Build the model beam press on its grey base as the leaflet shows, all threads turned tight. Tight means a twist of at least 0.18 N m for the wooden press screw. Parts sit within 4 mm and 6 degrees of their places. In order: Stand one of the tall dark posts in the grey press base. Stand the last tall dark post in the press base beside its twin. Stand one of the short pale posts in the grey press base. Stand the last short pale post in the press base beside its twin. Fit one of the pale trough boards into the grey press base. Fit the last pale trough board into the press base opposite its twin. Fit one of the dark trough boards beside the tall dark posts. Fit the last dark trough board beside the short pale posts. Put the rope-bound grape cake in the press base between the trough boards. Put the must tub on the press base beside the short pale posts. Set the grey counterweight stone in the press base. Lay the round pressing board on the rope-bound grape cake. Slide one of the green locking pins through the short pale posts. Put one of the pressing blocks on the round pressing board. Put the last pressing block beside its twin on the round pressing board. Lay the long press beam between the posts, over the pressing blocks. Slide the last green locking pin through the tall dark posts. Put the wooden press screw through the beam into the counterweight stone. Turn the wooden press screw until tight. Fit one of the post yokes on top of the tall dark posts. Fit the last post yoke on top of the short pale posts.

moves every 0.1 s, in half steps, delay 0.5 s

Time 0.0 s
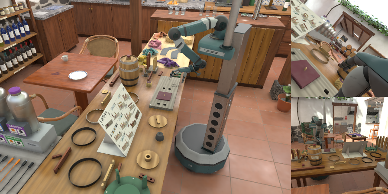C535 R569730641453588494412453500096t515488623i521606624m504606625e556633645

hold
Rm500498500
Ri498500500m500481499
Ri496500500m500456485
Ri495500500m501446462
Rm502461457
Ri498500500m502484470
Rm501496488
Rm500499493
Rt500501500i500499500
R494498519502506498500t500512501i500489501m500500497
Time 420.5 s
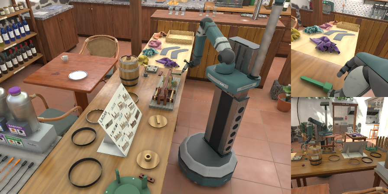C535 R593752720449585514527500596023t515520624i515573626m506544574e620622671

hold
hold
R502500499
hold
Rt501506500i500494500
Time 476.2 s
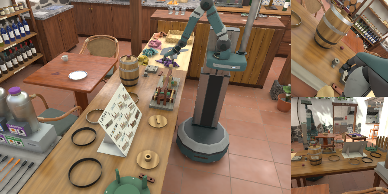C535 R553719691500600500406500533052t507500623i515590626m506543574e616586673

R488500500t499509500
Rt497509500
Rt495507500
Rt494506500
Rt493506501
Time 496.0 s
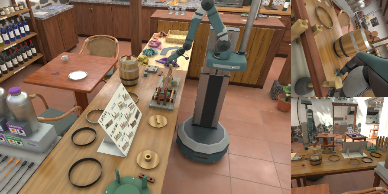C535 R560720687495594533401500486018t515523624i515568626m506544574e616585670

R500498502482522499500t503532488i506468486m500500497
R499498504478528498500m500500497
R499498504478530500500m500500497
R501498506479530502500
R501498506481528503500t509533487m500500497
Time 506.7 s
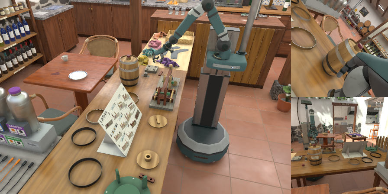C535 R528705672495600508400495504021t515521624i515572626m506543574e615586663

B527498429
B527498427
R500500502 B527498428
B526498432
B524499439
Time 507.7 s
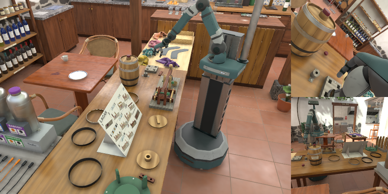C535 R530705709499600509412495547021t515521624i515572626m506543574e604586663

B492500504
B484500507
B476499509
B469499512
B462499513
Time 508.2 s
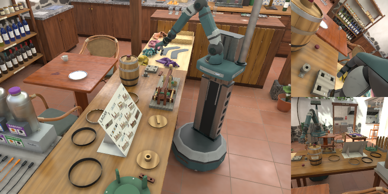C535 R533705717500600509417495555021t515521624i515572626m506543574e603586664

B456499515
B449499518
B444499521
R500498500 B440499523
B436498525
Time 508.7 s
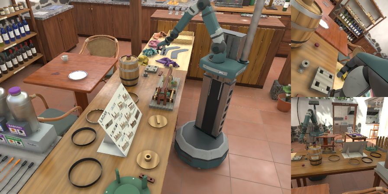C535 R540705722500600509415495552021t515521624i515572626m506543574e612586672

R499500498 B433498527
B431498526
B429498526
B429498527
B430498527
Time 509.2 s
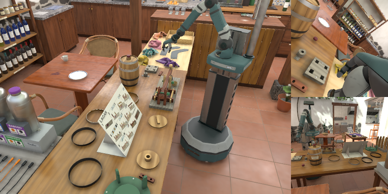C535 R555705735499600509410495544021t515521624i515572626m506543574e631585692

B431498527
B433498526
B436498524
B441499522
B445499520
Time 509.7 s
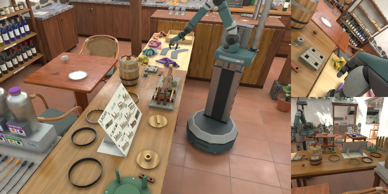C535 R573705753498600509406495535021t515521624i515572626m506543574e653585718

B451499520
B456499518
R500500500 B463499514
B470499511
B478499508
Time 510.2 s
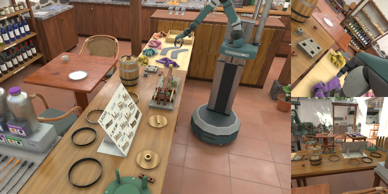C535 R587705771497600508404495526021t515521624i515572626m506543574e669585743

B485500504
R498500498 B493500502
hold
hold
hold
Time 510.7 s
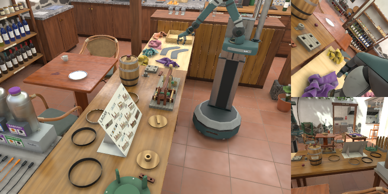C535 R594705781497600508402495521021t515521624i515572626m506543574e678585758

hold
hold
hold
hold
hold
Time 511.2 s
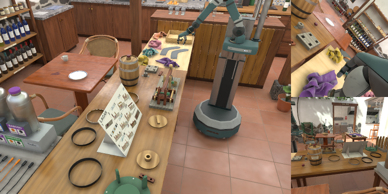C535 R594705783497600508402495520021t515521624i515572626m506543574e678585759

R480518488496502502500
R458538474490504504500
R440554462488506504500
R434560456486506504500
R432562450484506506500
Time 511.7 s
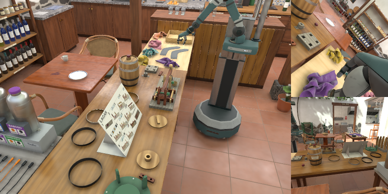C535 R594705782497600508402495520021t515521624i515572626m506543574e678585759

R432562446484508506500
R434562444484508506500
R436562442484506504500
R438560438484506504500
R438560438484506504500
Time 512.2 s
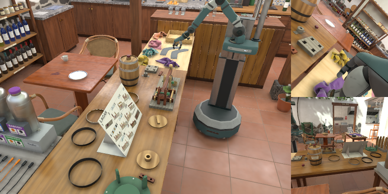C535 R579719772494600497404495526021t515521624i515572626m506543574e662597759

R440560436484506504500
R442558434484506504500
R444556432484508504500
R448554434484506504500
R456548444488506504500
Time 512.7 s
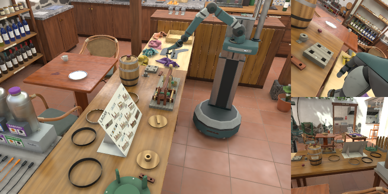C535 R561736756490598483406496533021t515521624i515572626m506543574e647615754

R466536456490504502500
R482518474
hold
hold
R500500500
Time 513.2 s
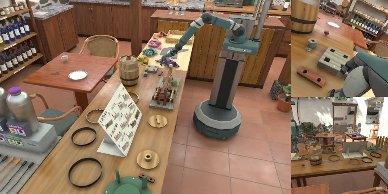C535 R547751738487595471408499539021t515521624i515572626m506543574e638634746

R498502496
R490506474500496500500
R480510452500494500500
R482520456500494500500
R490530472500496502500
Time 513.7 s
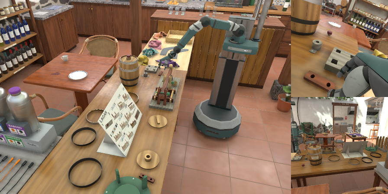C535 R544753735487594468408500539021t515521624i515572626m506543574e637638745

R496528488
R498522496
R500514498500500500500
hold
hold
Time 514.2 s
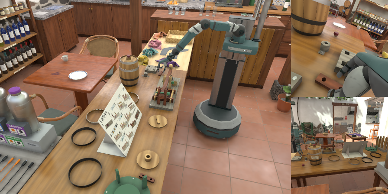C535 R541758726488594468406500535021t515521624i515572626m506543574e636645741

hold
Rt500505500i500494500
hold
Rt500505500i500494500
Rt500505500i500494500
Rt500505500i500494500
Rt500506500i501493500
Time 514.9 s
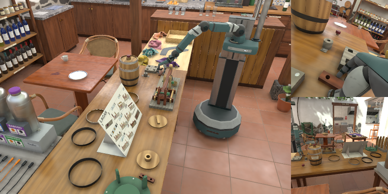C535 R541760726488594468406500535021t515521624i515572626m506543574e635648740

Rt500503500i500497500
Rt500508498i501492498m500501499
Rt501515496i502486495m500500497
Rt501521493i503481492m500500497
R500494500t501520494m500500497
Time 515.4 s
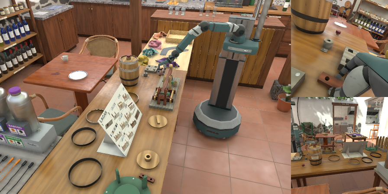C535 R541760726488594467406500535012t515526625i515563626m506543574e635648740

R500480500t501521494i503481493m500500497
R502458506t501518495i503484494m500500497
R506440514500502500500t501512497i502489497m500500497
R514432532500504500500t501510498i502491498m500500497
R524430556500508500500m500500497
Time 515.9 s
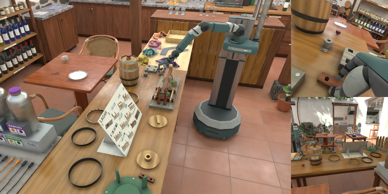C535 R541760726488594467406500535010t516527625i516560625m506543571e635647740

R534432572500512500500t501511497i501489496m500500497
R540434576500512498500t501513497i501487496m500500497
R540436574500512498500t501515496i502485495m500501498
R542436576500514500500t502517495i503484494m500501498
R546436576500514500500t502519495i503482494
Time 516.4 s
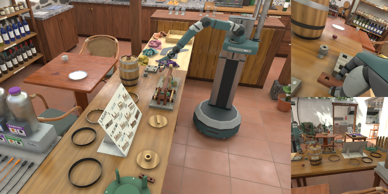C535 R543747731486594468407499537010t515527625i516561626m506544567e639632744

R548434574500512498500t502521494i503480493
R550434570500512498500
R550434568500512498500t502520494
R552434568500514498500
R554432566500514500500
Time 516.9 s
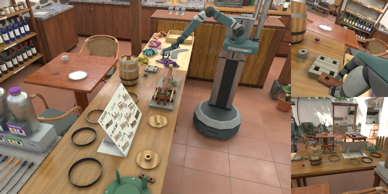C535 R554729751482594470413499549010t515528625i516561626m506545563e649612753

R554436560500512500500
R550442552500510498500
R534460538500508498500
R514482518
Rt501517495i503483494
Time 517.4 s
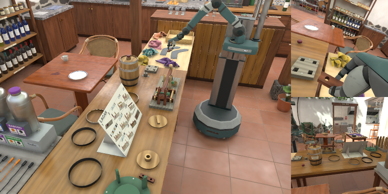C535 R567710770479594472419499559010t516528625i515561626m506545563e664596759

Rt501511497i502488496
R500500502t501510498i502490497
hold
hold
Ri501490497
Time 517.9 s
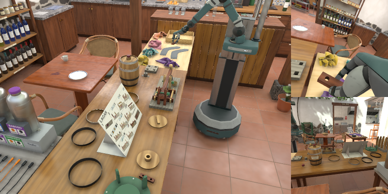C535 R576700779477594474424500565010t516528625i515561626m506545563e672589760

R500500502
hold
hold
hold
B502500500
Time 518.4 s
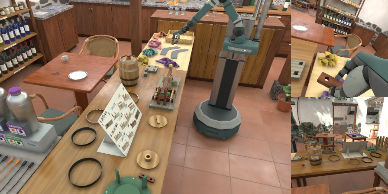C535 R576700779477594474424500565011t515527625i516561626m506545563e672589760

B506500502
B512500505
B519500507
B526500509
R500500498 B532500512
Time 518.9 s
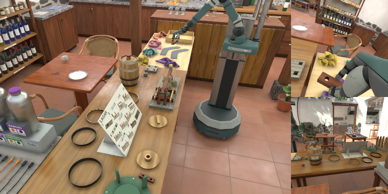C535 R576700780477594474424500565011t515527625i515561626m506545563e672590760

B538501515
B544501516
B549501516
B554501517
B558501520
